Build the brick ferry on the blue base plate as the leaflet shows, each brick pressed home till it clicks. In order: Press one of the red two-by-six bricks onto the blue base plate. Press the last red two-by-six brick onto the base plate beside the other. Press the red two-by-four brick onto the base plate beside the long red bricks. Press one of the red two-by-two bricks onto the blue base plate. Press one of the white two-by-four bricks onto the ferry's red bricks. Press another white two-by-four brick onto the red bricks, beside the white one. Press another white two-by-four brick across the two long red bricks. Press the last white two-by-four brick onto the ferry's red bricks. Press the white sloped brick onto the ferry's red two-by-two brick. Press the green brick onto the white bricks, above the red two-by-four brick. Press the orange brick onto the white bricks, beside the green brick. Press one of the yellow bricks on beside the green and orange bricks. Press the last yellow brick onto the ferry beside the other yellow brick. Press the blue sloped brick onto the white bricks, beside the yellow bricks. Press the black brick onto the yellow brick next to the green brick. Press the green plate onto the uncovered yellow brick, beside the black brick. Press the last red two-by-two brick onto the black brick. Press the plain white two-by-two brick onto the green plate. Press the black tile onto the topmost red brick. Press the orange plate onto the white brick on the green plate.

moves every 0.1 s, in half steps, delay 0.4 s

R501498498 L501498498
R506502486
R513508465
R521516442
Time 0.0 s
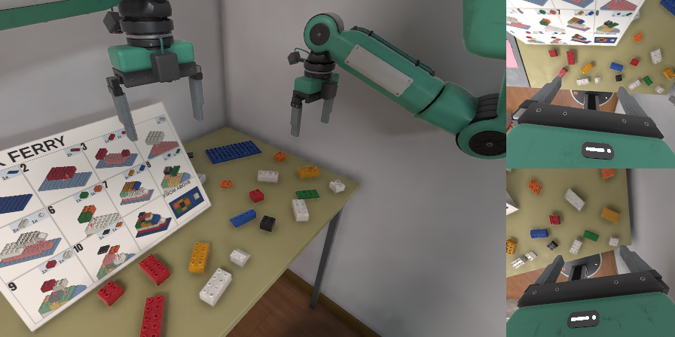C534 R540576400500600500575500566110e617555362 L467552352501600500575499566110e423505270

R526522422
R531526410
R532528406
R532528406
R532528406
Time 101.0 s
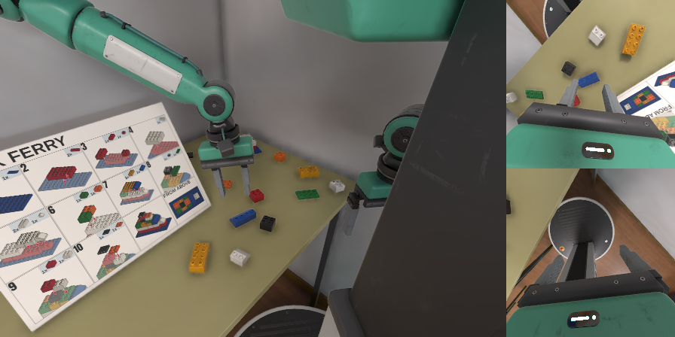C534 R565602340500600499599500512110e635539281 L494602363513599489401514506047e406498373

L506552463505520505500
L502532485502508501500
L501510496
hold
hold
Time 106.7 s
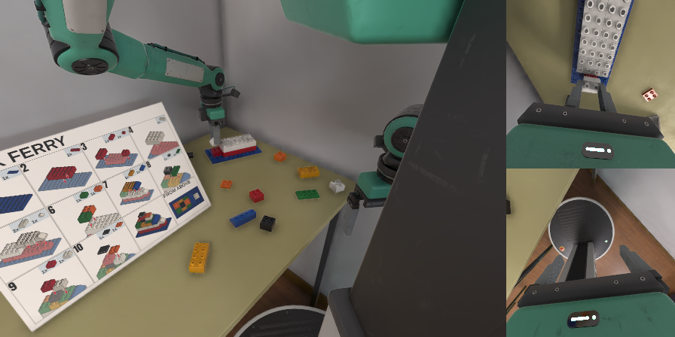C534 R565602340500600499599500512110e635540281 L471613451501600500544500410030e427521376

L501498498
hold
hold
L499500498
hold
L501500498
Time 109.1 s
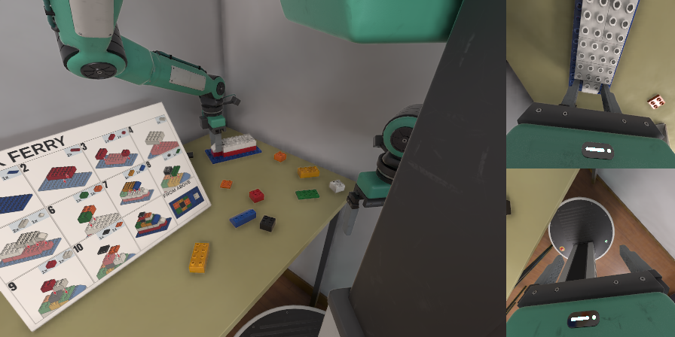C534 R565602341500600499599500512110e635540281 L471619451502600501544500410042e430523377

L487434491500492500500
L475428484498486501500
L451450472498480501500
L431478459500476500500
L420500452500476500500
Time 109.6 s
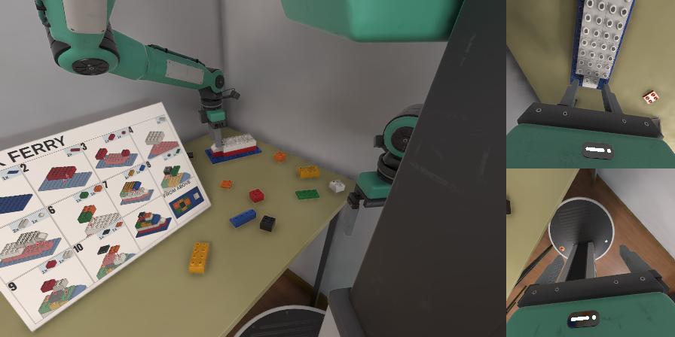C534 R565602341500600499599500512110e635539281 L471612451502600501545500411047e427521376

L420510452498476501500
L420514452499476502500e456484454
L421514453501476502500
L423518455500476500500
L430526457498478501500
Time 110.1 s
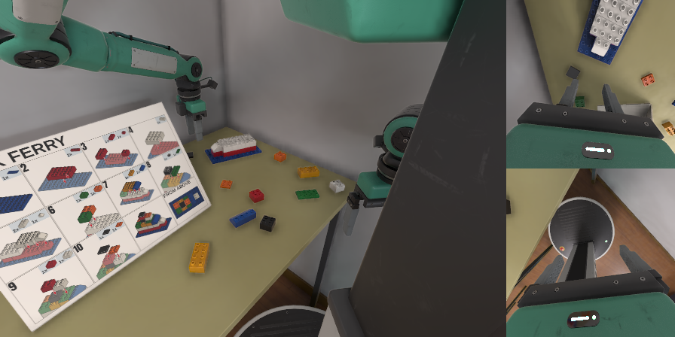C534 R565602340500600499599500512110e635539281 L454604441501600501562500422047e413516366

L453536472501486502500
L477542484501492502500
L496528495
L501508498500500500500
hold
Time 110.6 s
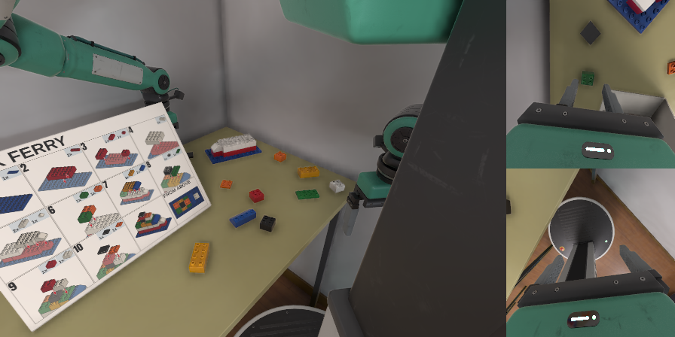C534 R565602340500600499599500512110e635540281 L433610430500600500578500437047e403513353

hold
L502496499
hold
L502496501
L504496501
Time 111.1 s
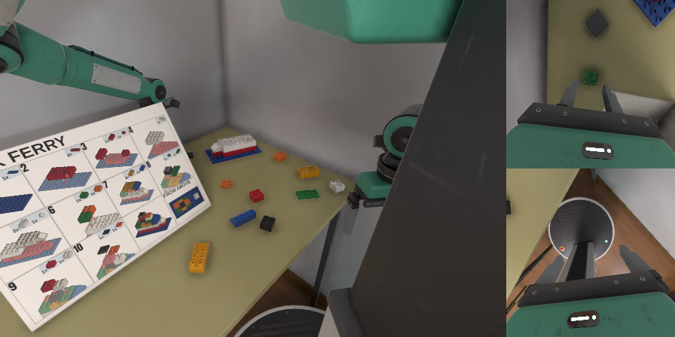C534 R565602341500600499599500512110e635540281 L431615429500600500579500439047e403515352

hold
hold
hold
L500516500
L501534502
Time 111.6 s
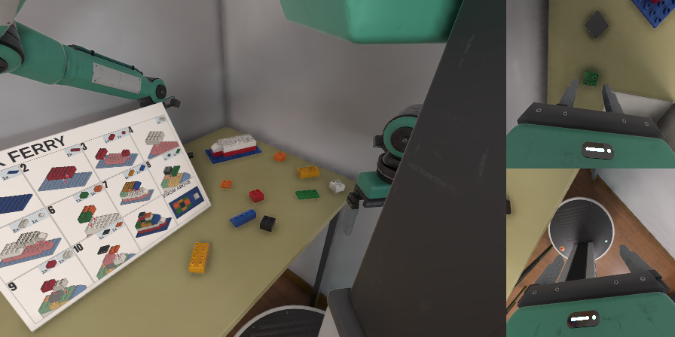C534 R565602340500600499599500512110e635540281 L431615429500600500579500439047e404515352

L504538501
L504532499
L501522498
L501512498
L501504498
hold
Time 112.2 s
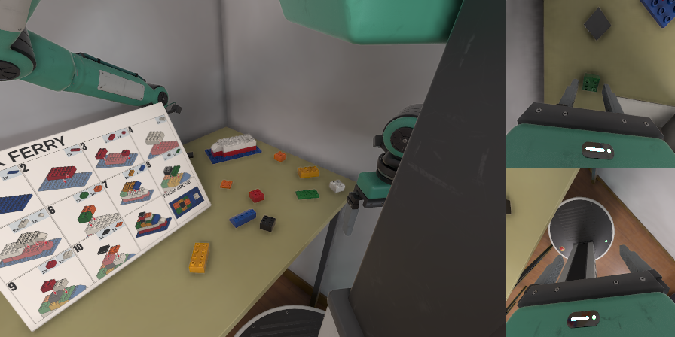C534 R565602340500600499599500512110e635540281 L431621430500600500579500439047e407518353

hold
L502498499500500500468
hold
hold
hold
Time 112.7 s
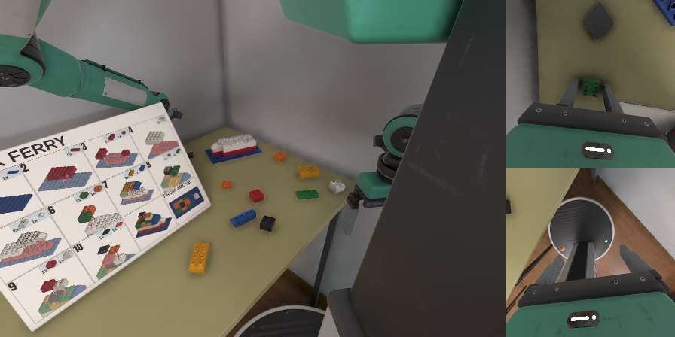C534 R565602340500600499599500512110e635540281 L431625429500600500579500439047e408520354

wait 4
L501498498
hold
hold
L501498498
hold
L501494498
L502472499
L502444501
L507420502500506500500
L516406506500512500500e469456500
